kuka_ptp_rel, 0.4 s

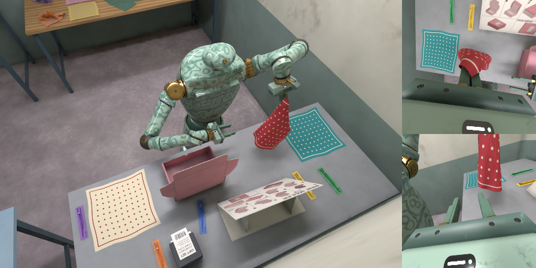R joints 59 49 -42 128 -82 52 -50, 425 -34 995, -1 98 -20, 100 1 0, 41. L joints 158 30 -101 91 159 -130 97, 507 173 1199, 36 17 -92, -9 -97 -22, 2. Torso joints 195. Base. Camera 1017 -471 2039, -50 22 -84, 39 92 1

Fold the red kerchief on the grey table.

R: PTP_REL {A1 0.07, A2 -0.05, A3 -0.07, A4 0.03, A5 -0.12, A6 -0.03, A7 0.14}
L: PTP_REL {A1 -0.09, A2 1.97, A3 0.93, A4 0.99, A5 -1.69, A6 3.04, A7 1.91}
L: GRIP(0.3)
